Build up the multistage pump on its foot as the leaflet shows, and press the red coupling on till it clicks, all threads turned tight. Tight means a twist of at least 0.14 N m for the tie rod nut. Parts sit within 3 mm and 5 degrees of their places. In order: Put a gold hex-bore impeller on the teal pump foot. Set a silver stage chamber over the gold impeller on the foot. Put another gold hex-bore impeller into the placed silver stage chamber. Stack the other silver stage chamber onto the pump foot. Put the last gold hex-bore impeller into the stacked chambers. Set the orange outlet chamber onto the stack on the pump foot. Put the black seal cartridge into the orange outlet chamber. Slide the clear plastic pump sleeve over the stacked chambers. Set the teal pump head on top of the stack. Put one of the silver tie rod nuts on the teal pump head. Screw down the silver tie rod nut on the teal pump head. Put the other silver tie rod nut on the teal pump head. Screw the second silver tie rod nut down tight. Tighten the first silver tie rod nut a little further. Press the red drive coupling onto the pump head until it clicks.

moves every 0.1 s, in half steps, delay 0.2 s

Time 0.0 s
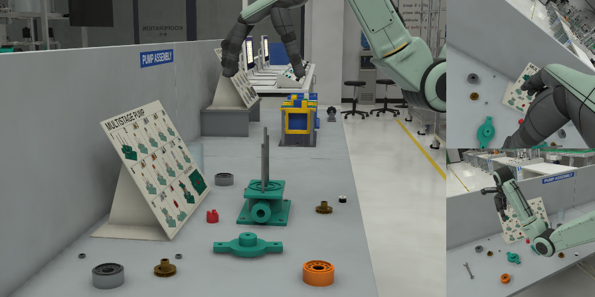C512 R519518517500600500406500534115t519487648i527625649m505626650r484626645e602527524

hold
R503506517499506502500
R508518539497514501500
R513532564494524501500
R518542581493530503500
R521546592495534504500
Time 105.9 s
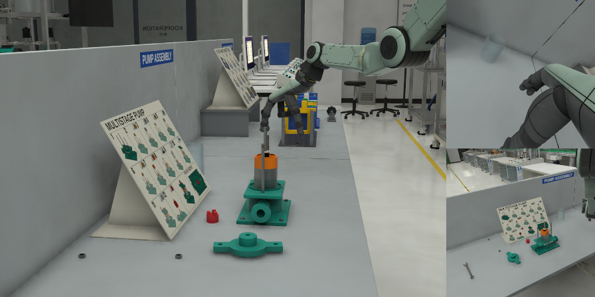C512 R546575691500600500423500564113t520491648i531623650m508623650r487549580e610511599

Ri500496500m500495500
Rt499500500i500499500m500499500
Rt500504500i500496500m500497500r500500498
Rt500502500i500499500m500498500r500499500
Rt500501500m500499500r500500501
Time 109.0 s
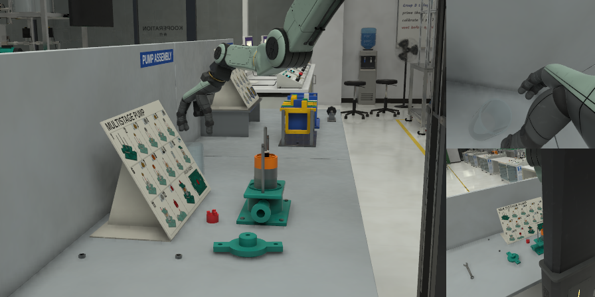C512 R477576704500600500423500564092t520501649i531612650m508612650r487548580e542510611

hold
hold
R501496498
R507494497
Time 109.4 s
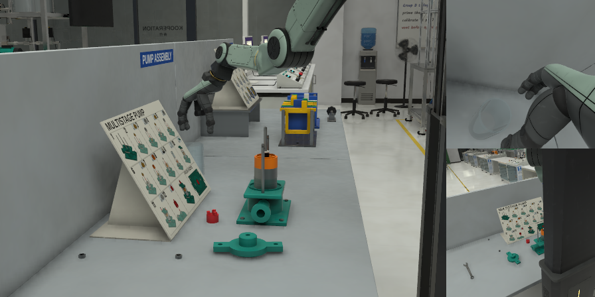C512 R478575704500600500423500564092t520501649i531612650m508612650r487548580e542510611

R507506497
R503522499
R499518502
R497506501
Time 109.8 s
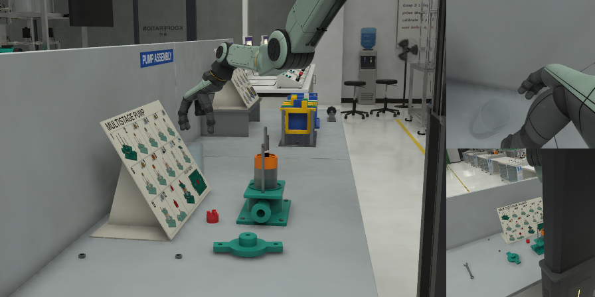C512 R479576704500600500423500564092t520501649i531612650m508612650r487548580e543511611

hold
R501500498
R499500497
R489512488
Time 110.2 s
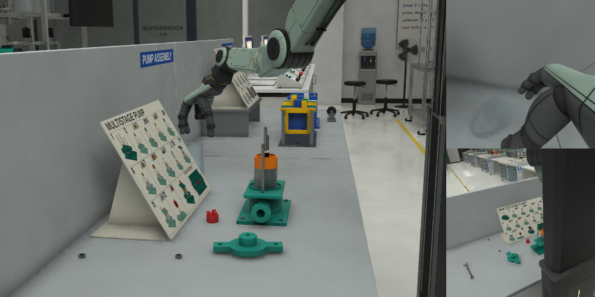C512 R479578704500600500423500564092t520501649i531612650m508612650r487548580e543511611

R478526479
R479532477
R485528483
R490528489
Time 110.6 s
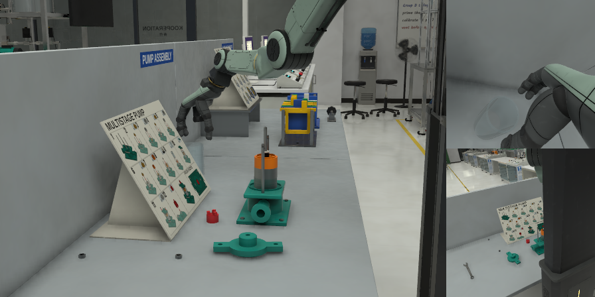C512 R476582701500600500423500564092t520501649i531612650m508612650r487548580e541512609

R495526492
R499524497
R500522500
R500514500
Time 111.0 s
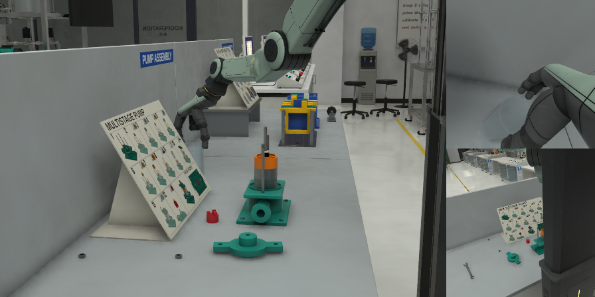C512 R474588699500600500423500564092t520501649i531612650m508612650r487548580e540512609

hold
hold
Rt500501500i500498500m500498500
Rt500505500i500495500m500495500
hold
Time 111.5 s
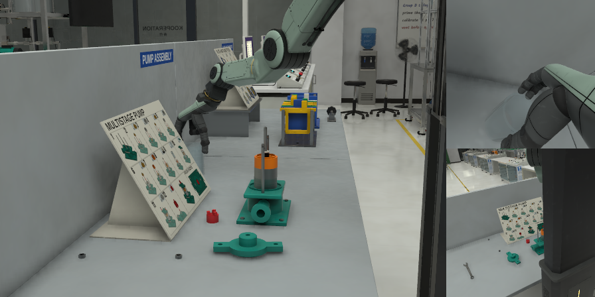C512 R474590699500600500423500564092t520501649i531612650m508611650r487548580e540511610

Rt500504500i500495500m501495500
Rt500504500i500495500m501495500
Rt500504500i500495500m500495500
Rt500504500i500495500m500495500
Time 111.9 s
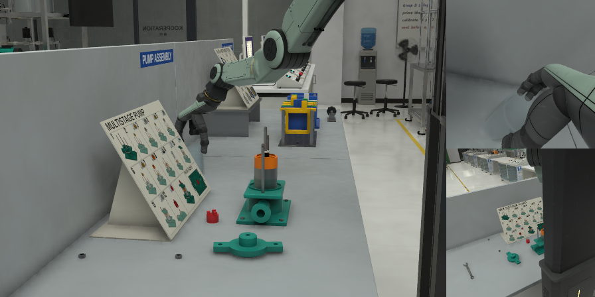C512 R474590699500600500423500564082t520505649i531607650m508606650r487548580e540511610

Rt500504500i500495500m500495500
Rt500504500i500495500m500495500
Rt500499500i501500500m500499500
Rt500511500i500495500m500495499r500500498
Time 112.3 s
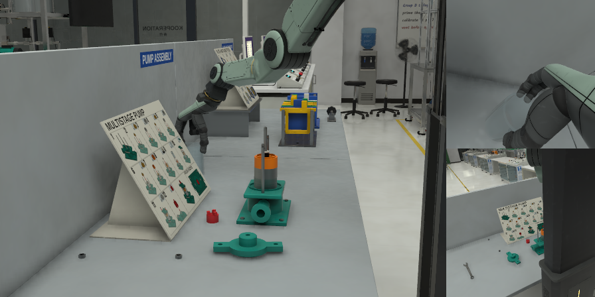C512 R474590699500600500423500564071t520509649i531600650m508599650r487548580e540511610

Rt501524498i499489499m500490498r500500496
Rt502534495i498484498m499485497
Rr500500496
Rt502534494i498482498m500483496r500500497
Rt502533495r500500497
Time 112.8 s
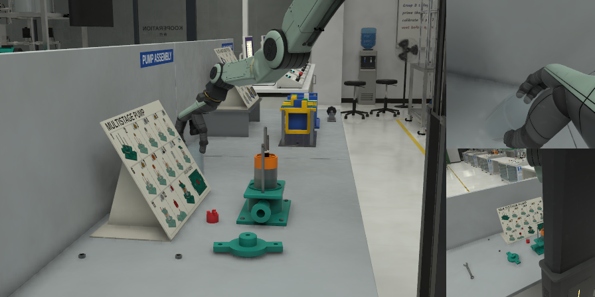C512 R474590699500600500423500564067t520512649i531599650m507598650r487548576e540511610

Rr500501497
R500496500
R500482500m500483497r500501497
R500468500
